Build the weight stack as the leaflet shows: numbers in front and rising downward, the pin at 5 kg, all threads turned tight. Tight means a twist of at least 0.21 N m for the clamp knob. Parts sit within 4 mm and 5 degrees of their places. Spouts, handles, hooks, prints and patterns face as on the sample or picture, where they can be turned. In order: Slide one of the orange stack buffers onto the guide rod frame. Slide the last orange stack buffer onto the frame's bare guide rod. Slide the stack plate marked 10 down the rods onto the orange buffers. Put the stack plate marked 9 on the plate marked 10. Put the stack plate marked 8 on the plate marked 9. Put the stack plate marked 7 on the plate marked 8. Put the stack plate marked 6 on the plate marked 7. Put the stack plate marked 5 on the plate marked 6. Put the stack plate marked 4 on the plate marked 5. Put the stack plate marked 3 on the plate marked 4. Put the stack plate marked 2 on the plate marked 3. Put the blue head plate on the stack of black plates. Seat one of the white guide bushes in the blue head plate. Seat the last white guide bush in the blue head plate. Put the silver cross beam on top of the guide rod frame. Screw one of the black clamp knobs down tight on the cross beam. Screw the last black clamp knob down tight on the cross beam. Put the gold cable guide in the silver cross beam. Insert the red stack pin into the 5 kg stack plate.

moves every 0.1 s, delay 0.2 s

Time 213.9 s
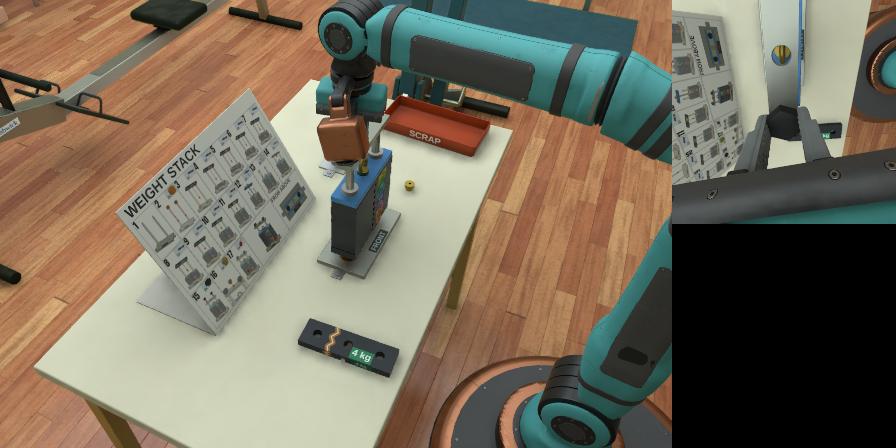C545 R506655452500600500594500465030

R501499500500571500500
R501499500500571500500
R501498500500570501500
R500498500500570501500
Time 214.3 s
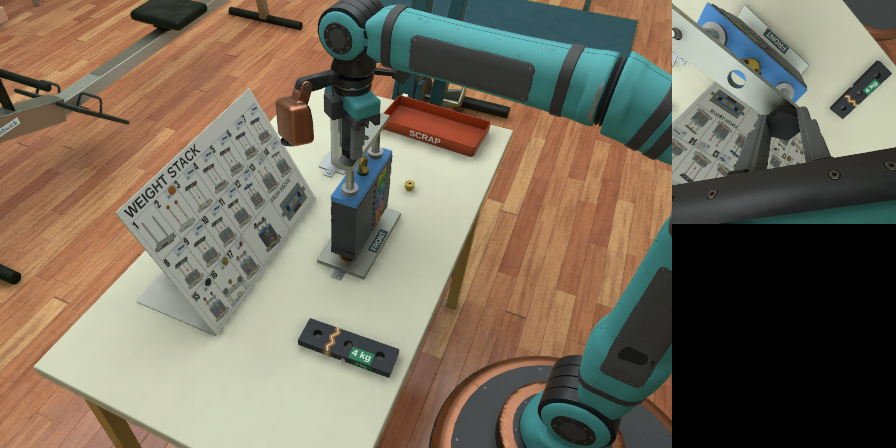C545 R506655451500600500527500404030

R500498500500571501500
R500498500500571501500
R500498500500571501500
R501498500500570501500
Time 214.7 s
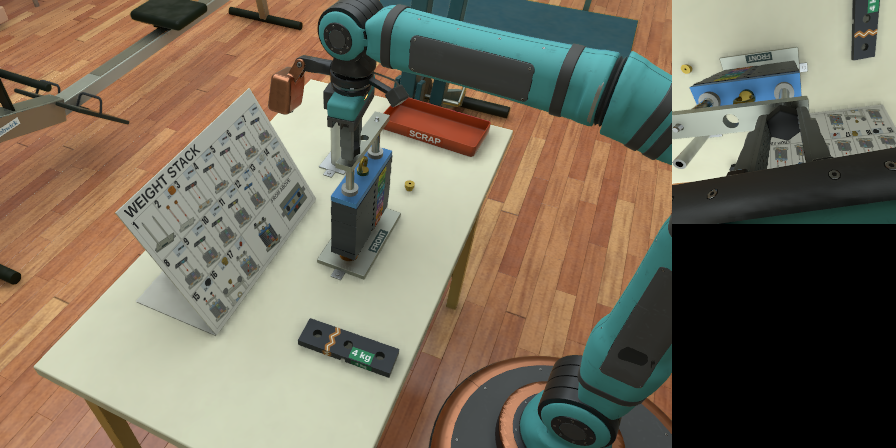C545 R506655451500600500456500410030

R501498500500570501500
R501498501500571501500
R501498501500571500500
R501498501501571500500
